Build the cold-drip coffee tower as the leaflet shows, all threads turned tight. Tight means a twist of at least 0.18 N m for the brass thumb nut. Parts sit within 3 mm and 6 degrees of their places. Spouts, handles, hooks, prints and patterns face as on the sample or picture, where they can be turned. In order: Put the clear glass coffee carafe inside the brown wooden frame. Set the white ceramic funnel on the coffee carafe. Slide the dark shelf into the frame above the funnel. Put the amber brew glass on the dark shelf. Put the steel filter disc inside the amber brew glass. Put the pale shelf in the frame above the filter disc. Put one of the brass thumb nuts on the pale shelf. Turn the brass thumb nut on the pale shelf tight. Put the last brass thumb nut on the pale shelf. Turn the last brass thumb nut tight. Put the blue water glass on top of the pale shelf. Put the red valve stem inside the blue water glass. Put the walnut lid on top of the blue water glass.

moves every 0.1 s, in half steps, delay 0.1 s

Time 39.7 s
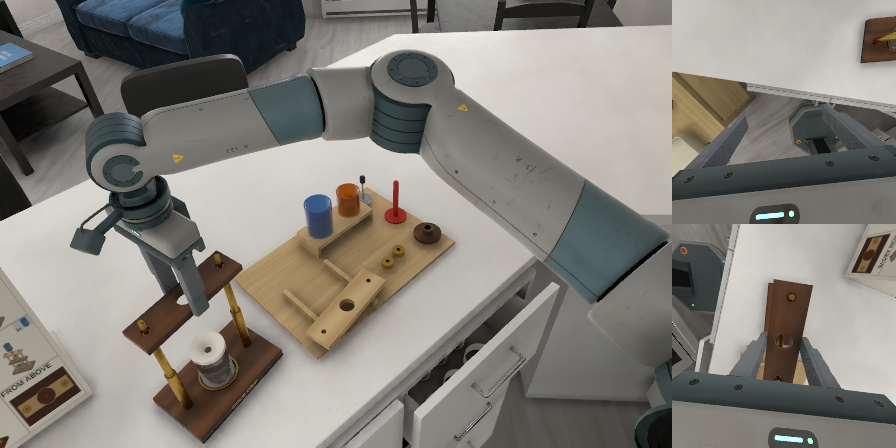C544 R436650366500600500419500559055e519585388 L409642271500600500553500585128e419582186

R504540500
R504566500
R504580500
R504590500
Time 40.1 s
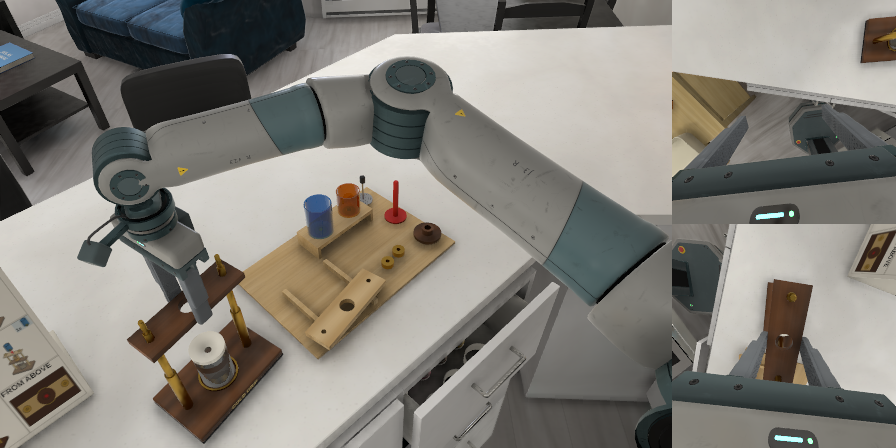C544 R436657366500600500420500559055e519588388 L409642271500600500553500585128e419582186

R504590498
R504584500
R504572498
R502552500
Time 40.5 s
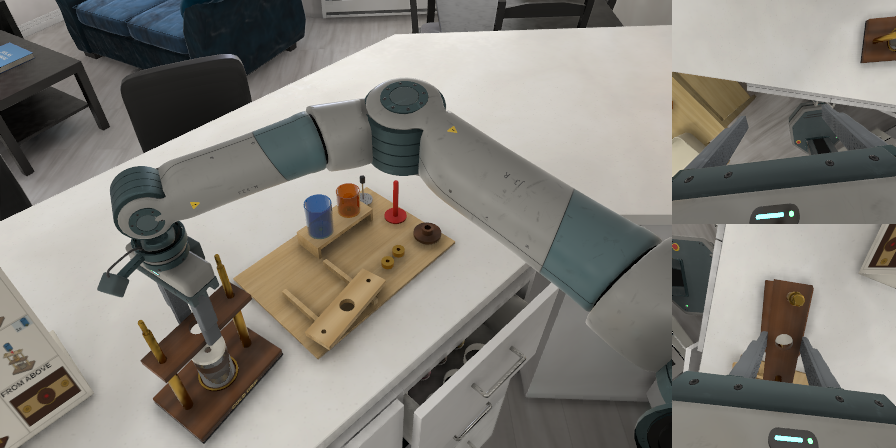C544 R436671366500600500419500559055e518595390 L408642271500600500553500585128e419582186

R502532500
R502514500
hold
hold
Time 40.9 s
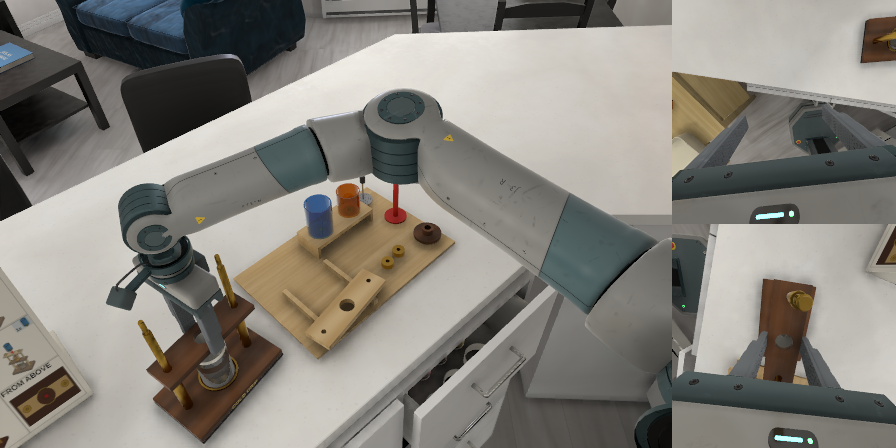C544 R436676366500600500419500559055e518599390 L409642271500600500553500585128e419582186

R504502498500500500515
hold
hold
R502498500
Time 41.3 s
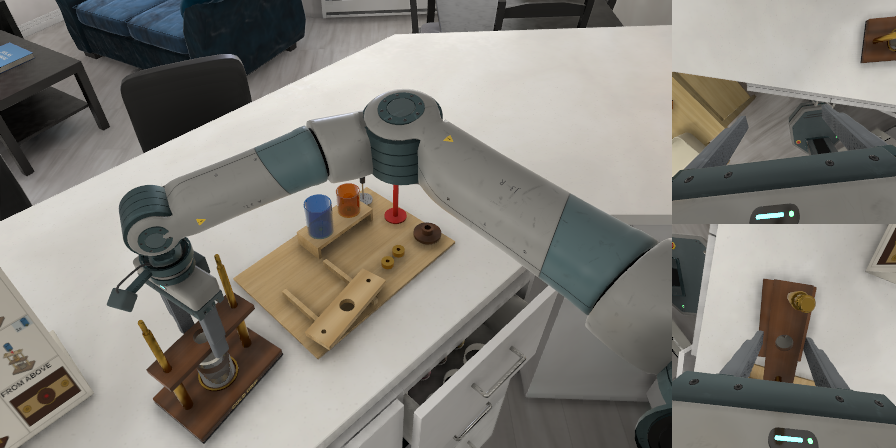C544 R436677366500600500419500559070e518599390 L408642271500600500553500585128e419582186

R504494500
R506478504
R512460512
R529446541
R548444570
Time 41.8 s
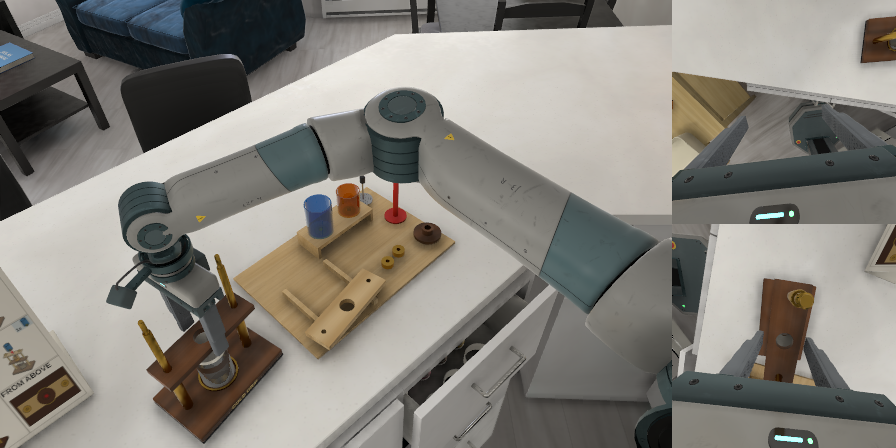C544 R436674367500600500419500559070e518598390 L408642271500600500553500585128e419582186

R567456598498506502500e574476549
R578470615496514504497e592488557
R582482623492526506500
R582488623490536510500
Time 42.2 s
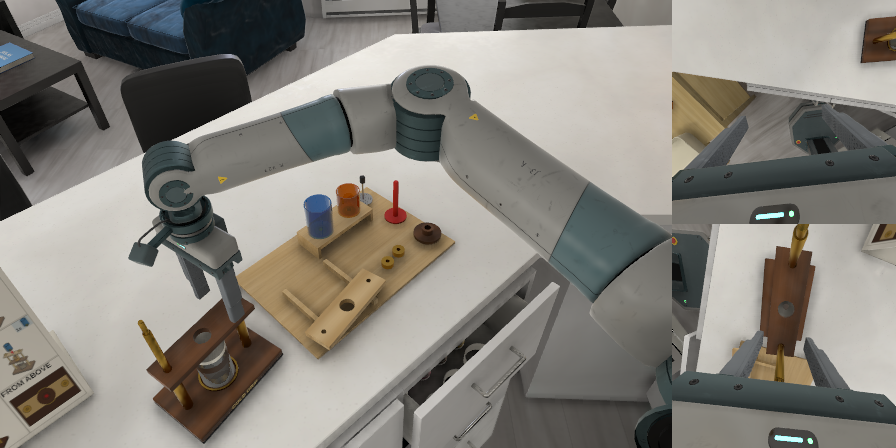C544 R444667379499600500421499561067e529594397 L408642270500600500553500585128e419582186

R578490617488544512500
R576492613488548514500
R570492606488548514500
R567492602489548516500
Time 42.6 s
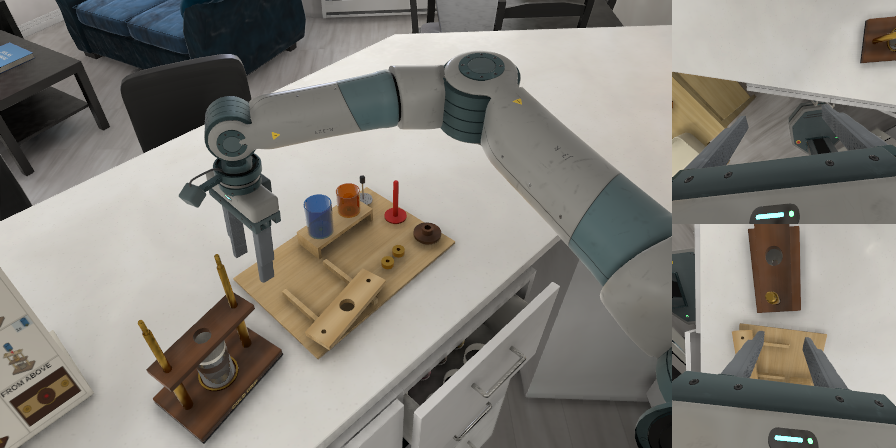C544 R457666400492599494438500578067e551597408 L409642271500600500553500585128e419582186

R563492600491548516500
R561492598491550518500e595510523
R559492596493550518500
R559490594493550518500
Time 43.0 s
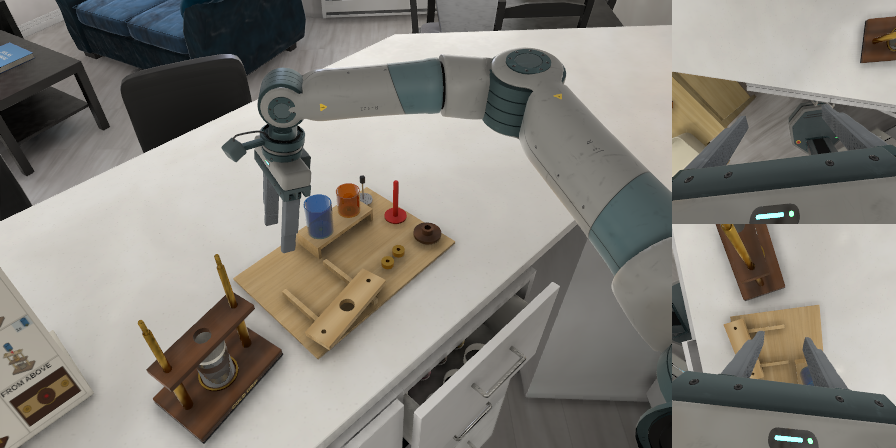C544 R466665414483598492457500590067e563598411 L409642271500600500553500585128e419582186

R559492594495548518500
R559496596497548520500
R559500598499548520500
R559502600499548520500
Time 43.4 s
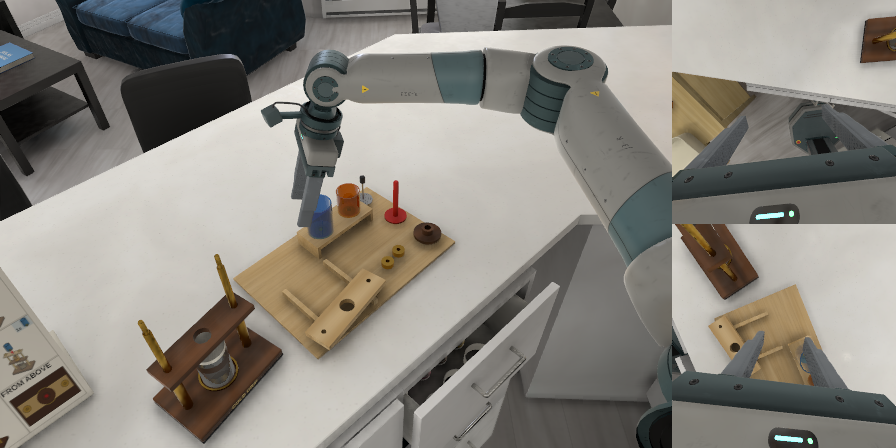C544 R474664429471596495482500598067e578600413 L409642271500600500553500585128e419582186

R560508604499548520500
R562516606501548518500
R564530606503548518500e566518496
R563542602503544516500
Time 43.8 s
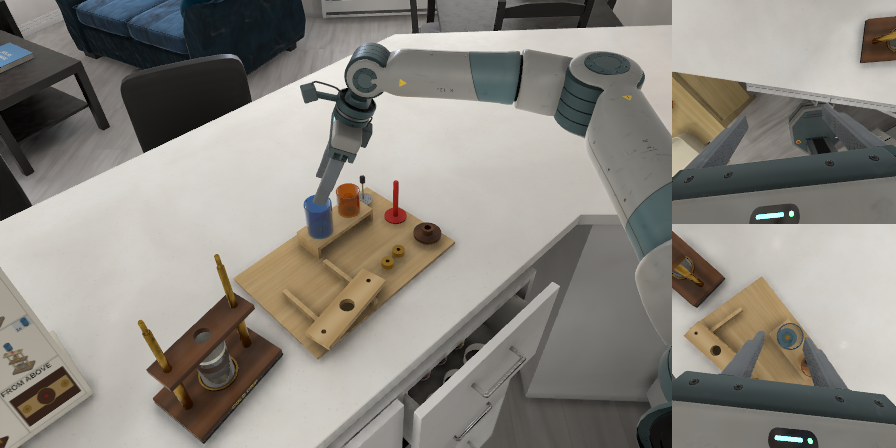C544 R485666447460592504511500599067e593604414 L409642271500600500553500585128e419582186

R553550584504534512500
R540550561504522508500
R525540537
R515530519502506502500
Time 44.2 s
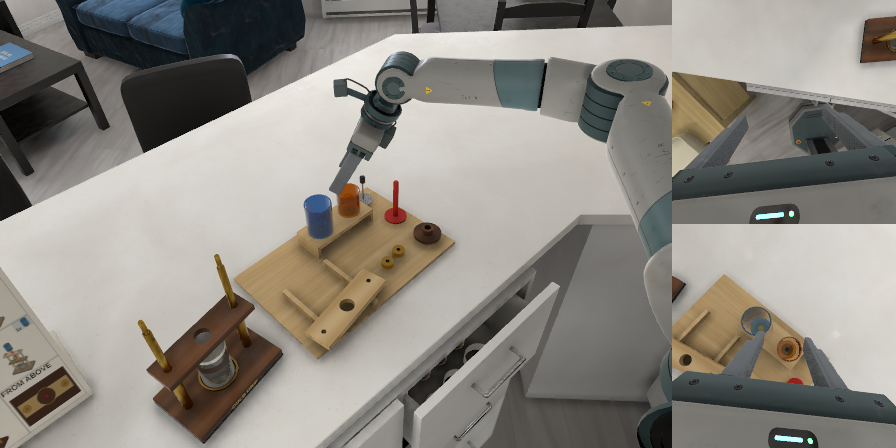C544 R492674460456589513528500596067e599607413 L409642271500600500553500585128e419582186

hold
hold
R502500498
hold
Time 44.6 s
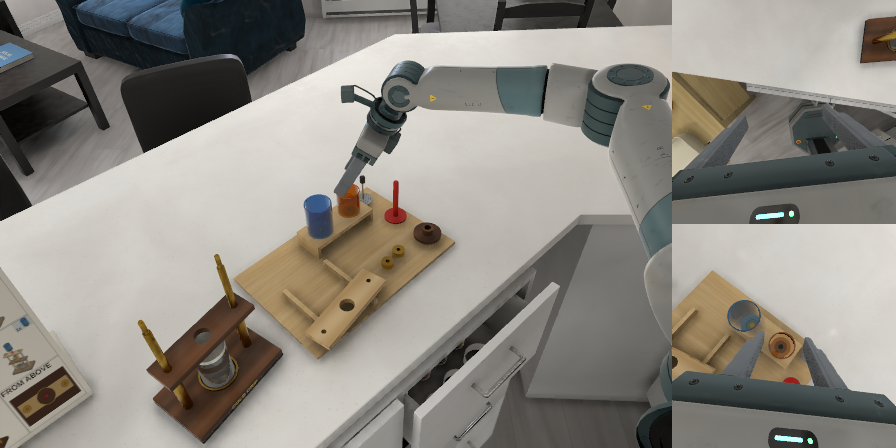C544 R494677462455588514530500595067e600608413 L409642271500600500553500585128e419582186

hold
hold
hold
R498494494
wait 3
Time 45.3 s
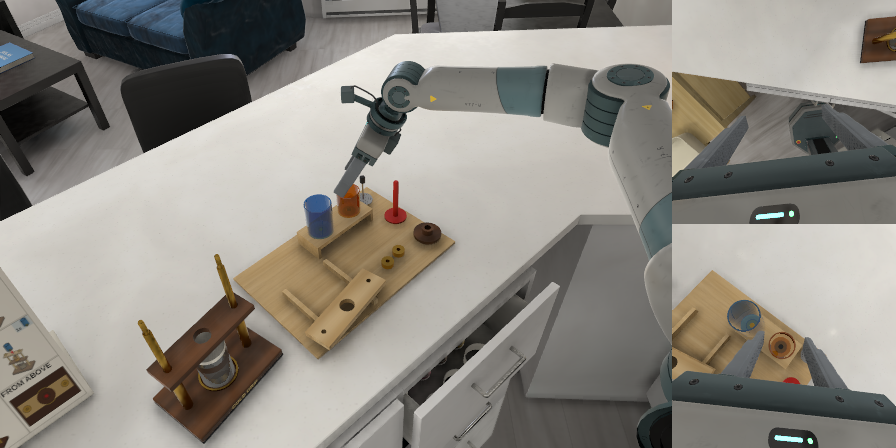C544 R493676462456588514530500595067e599608413 L409642271500600500553500585128e419582186

hold
R500516496
R500536496
R502556496
R502562498
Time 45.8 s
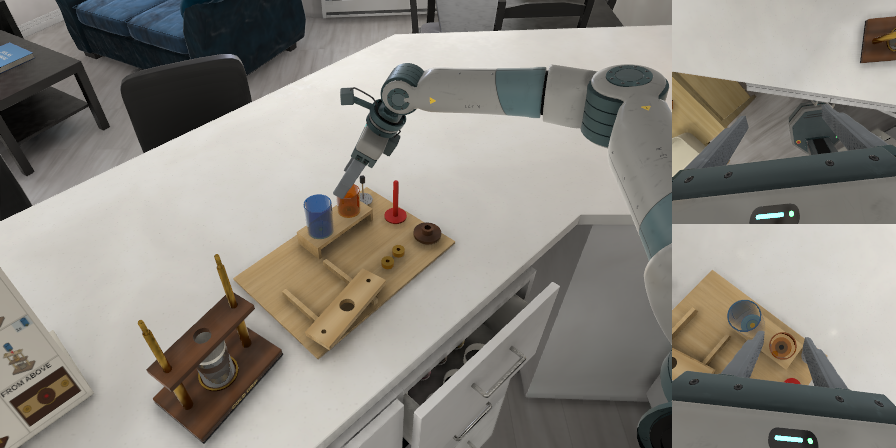C544 R493678461456588514530500595067e599608413 L409642271500600500553500585128e419582186

R502554498
R500542498
R500526496
R500514496
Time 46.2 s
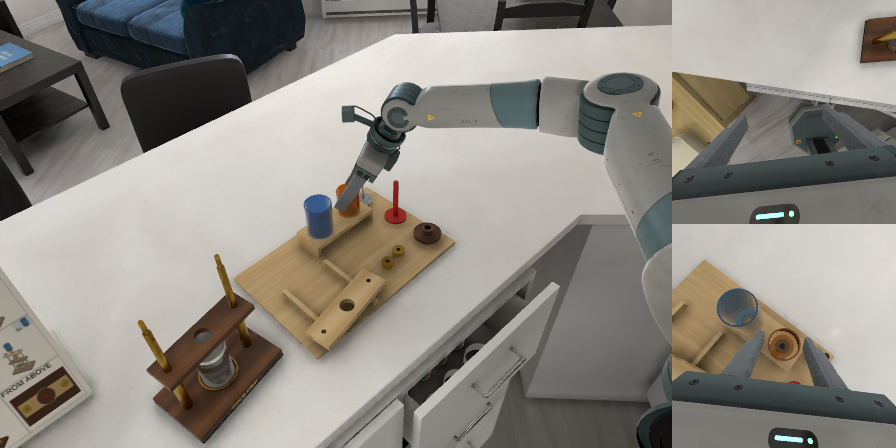C544 R493688461456588514530500595067e598611413 L409642271500600500553500585128e419582186

hold
hold
hold
R500496498500500500479
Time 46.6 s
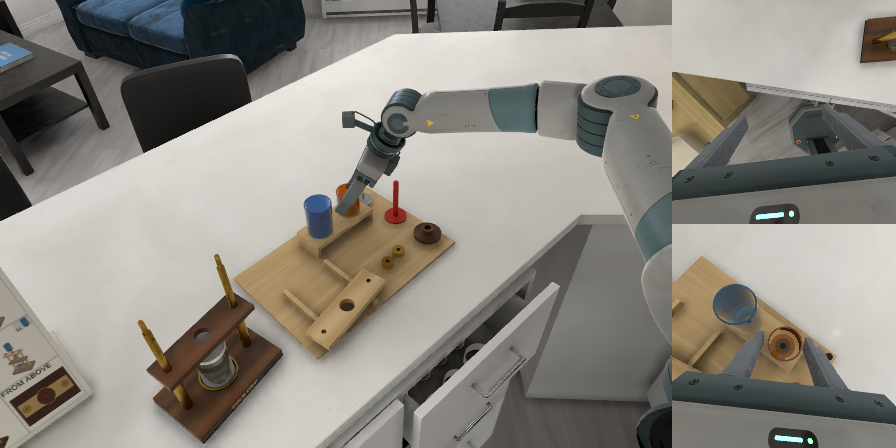C544 R493690461455588514530500595067e598612413 L409642271500600500553500585128e419582186

hold
hold
hold
R502494496
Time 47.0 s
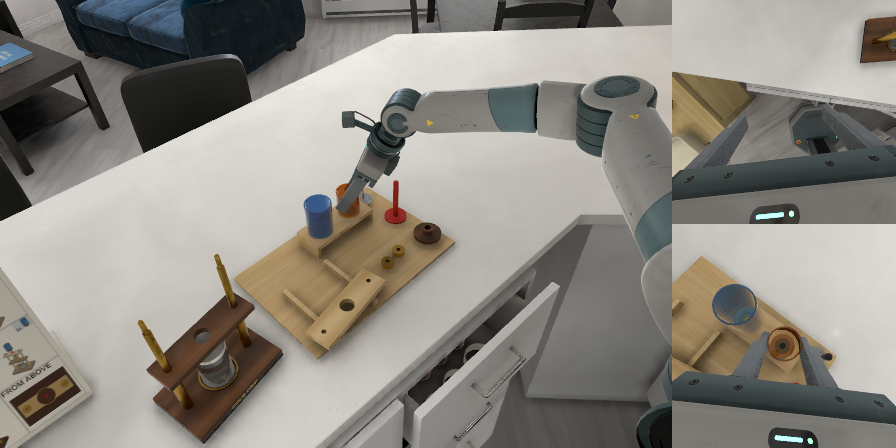C544 R493690461456588514530500595051e598612413 L409642271500600500553500585128e419582186

R502480496
R502460496
R500438496
R500420492
R497398480e504464500 Le498504504
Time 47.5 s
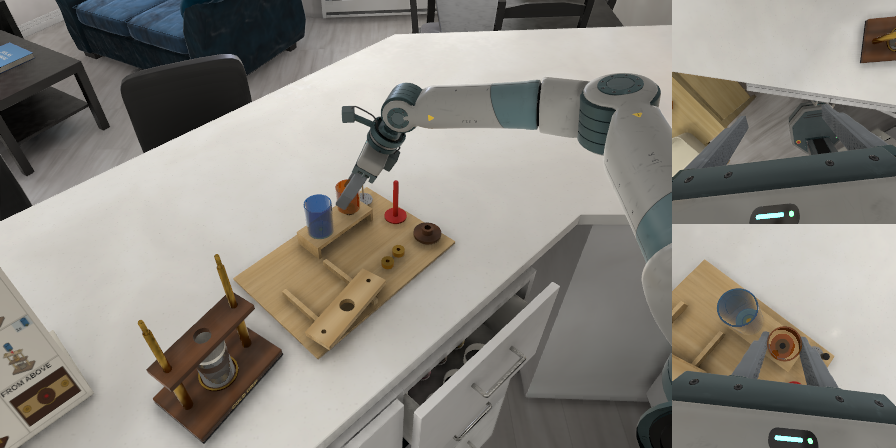C544 R493684461455588514530500595051e599610413 L409642271500600500553500585128e419582186

R491380464
R480376437500502500500
R473384415
R466402391500504500500
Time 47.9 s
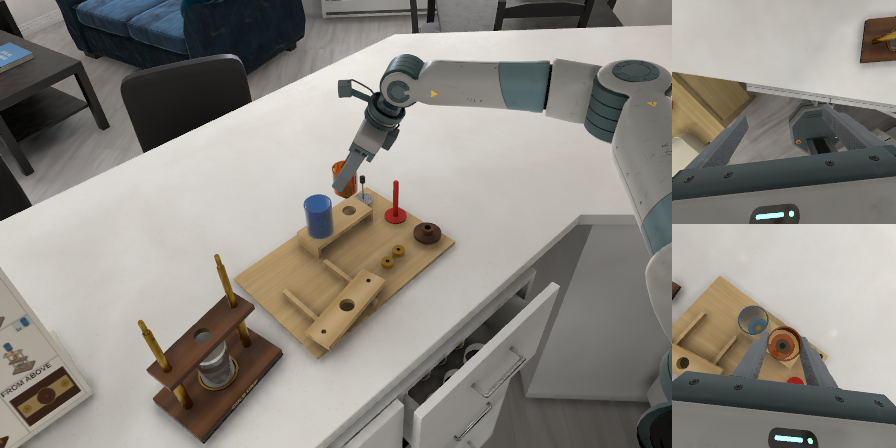C544 R492669457455588515530500595051e600605413 L409642271500600500553500585128e418583186

R460420377500504500500
R457440364500504500500e476472501
R455454358500504500500
R455468354498506500500
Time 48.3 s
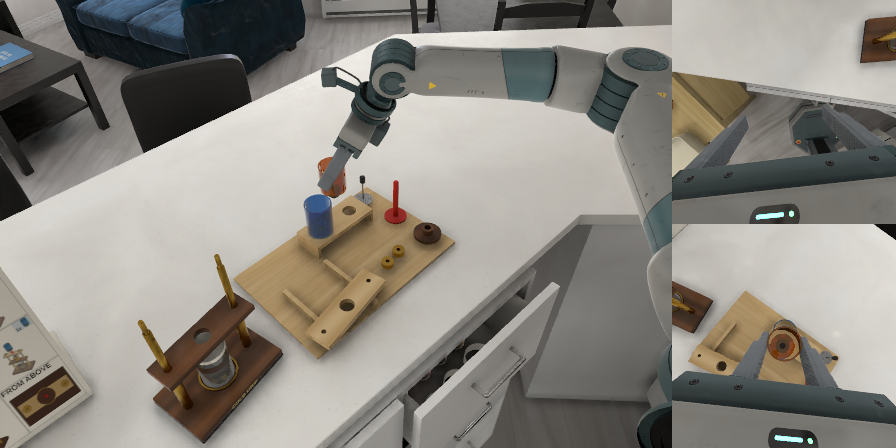C544 R485655437456588516533499594051e599600413 L409642271500600500553500585128e418583186

R455478354
R453486352498506502500
R453494352e428480502
R453498352500504500500e414476499
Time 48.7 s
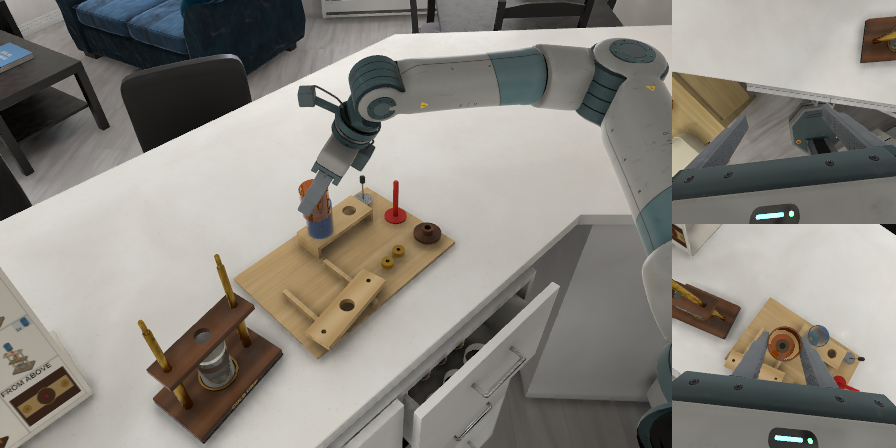C544 R479652418456588517536500593051e593598413 L409642271500600500553500585128e418583186

R451500352500504500500
R447502354500506500500
R443504356500506500500
R437506360500506500500e367484481
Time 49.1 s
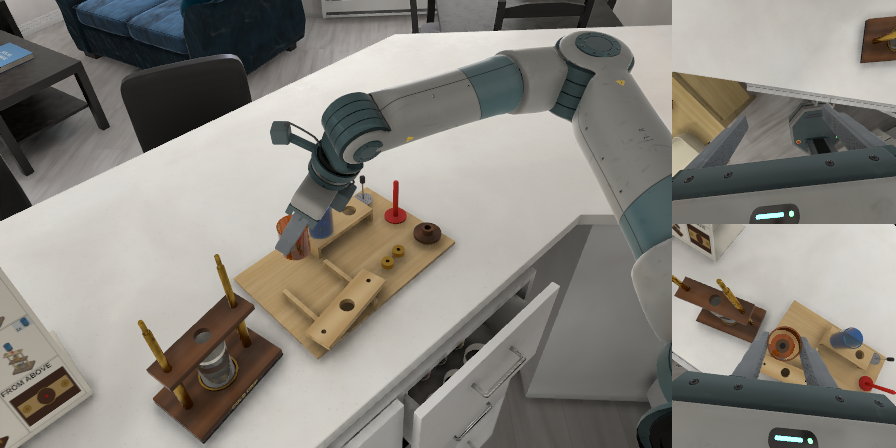C544 R471652396457588518538500592051e580594413 L409642271500600500553500585128e418583186

R431508364498506500500e361480473
R418510373e353480463
R406512385498504500500
R391514412500504502500
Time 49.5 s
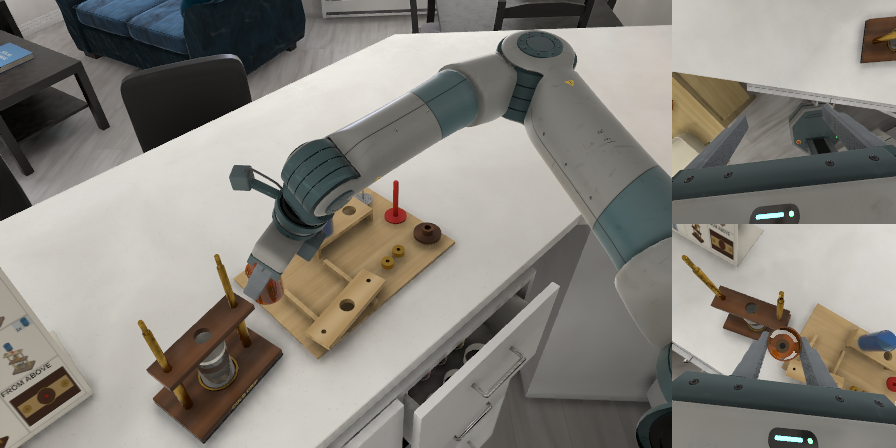C544 R458654373458588519542500591051e554591408 L409642271500600500553500585128e418583186

R382516442500504502500
R393514476
R412510501500502502500
R439506514
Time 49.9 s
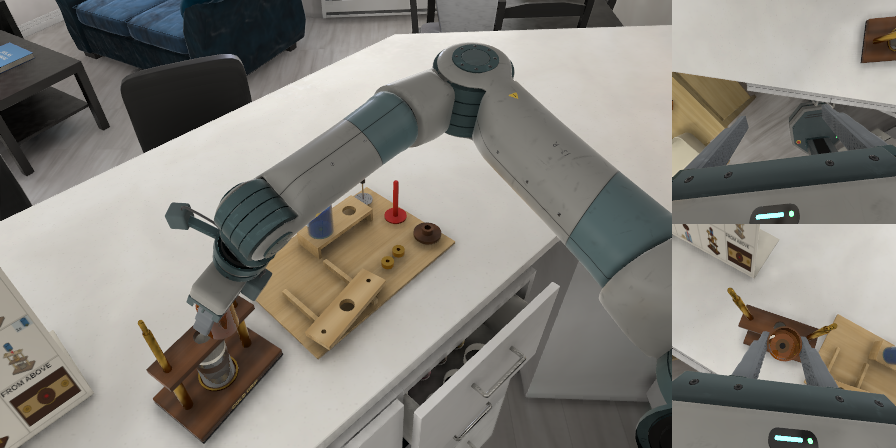C544 R443656364458589520543500590051e539591402 L408642271500600500553500585128e418583186

R463504517
R482500513
hold
hold
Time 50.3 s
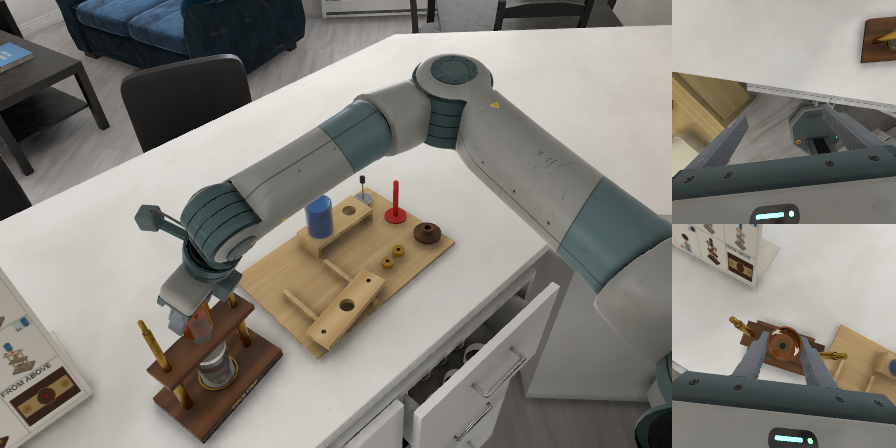C544 R434658366458588520544500590051e534593400 L409642271500600500553500585128e418583186

hold
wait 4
R504498502
hold
hold
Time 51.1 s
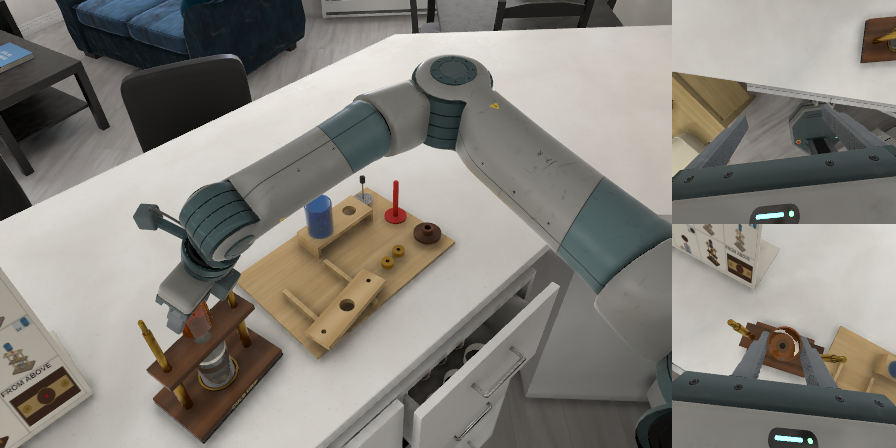C544 R434658367458588520544500590051e534593400 L409642271500600500553500585128e418583186

R504498500
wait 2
R504504500
R502510500
R502518500
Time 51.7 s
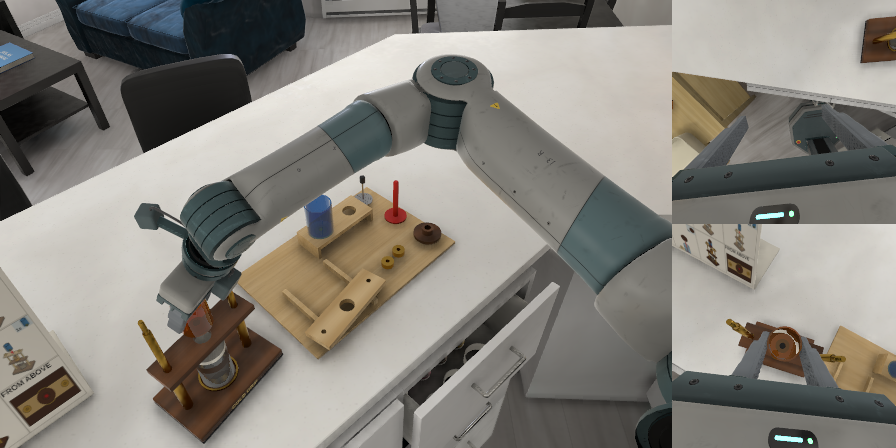C544 R434658367458588520544500590051e534593400 L409642271500600500553500585128e418583186

R502524500
R502532498e492516498
R504538498
R502532498
